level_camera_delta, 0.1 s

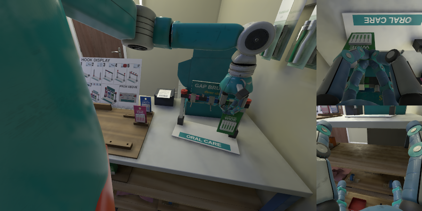R 223 412 -20, -7 -5 100, 68 73 9, 126, tips 0 -73 123, 72 0 123, 0 72 123, -72 0 123. L 235 215 337, 5 100 6, -92 7 -38, 0, tips 0 6 122, 7 0 122, 0 -6 123, -6 0 122. Base. Head 57 30. Camera 1227, 0 50 86, 100 0 0

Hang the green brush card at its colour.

R500500500i500500500m500500500 L506502515507501497500t500477482i467500468m500535467r534500466 B500500500 E499500
